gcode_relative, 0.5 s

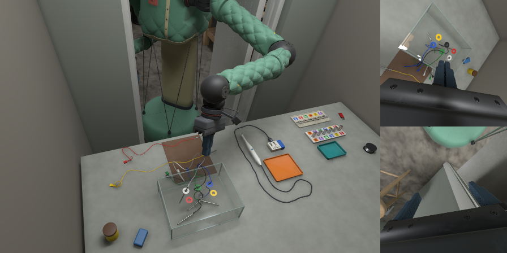R 305 -158 673, 13 10 -99, -18 98 8, 110. L 912 576 1038, 43 14 -89, 86 -37 36, 1. Camera 1408 686 1678, -65 -23 -72, -39 92 6

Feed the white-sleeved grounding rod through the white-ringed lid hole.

T1 G91 G1 X0.8 Y0.9 Z-0.2 A0.0 B0.0 C0.2 S110.0
T2 G91 G1 X44.5 Y-10.8 Z-77.9 A4.8 B4.4 C2.4 S3.4
